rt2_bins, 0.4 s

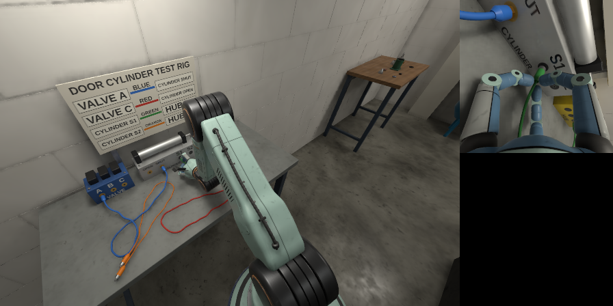R 589 -248 39, 90 -25 -35, -6 -88 47, 11, tips 0 -13 133, 12 7 133, -11 7 133. Base. Camera 19 143 704, 44 -59 -68, -80 -59 0

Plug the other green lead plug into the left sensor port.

0 128 128 128 128 128 128 255 128 133 127 126 127 128 133 125 128 128 128 128
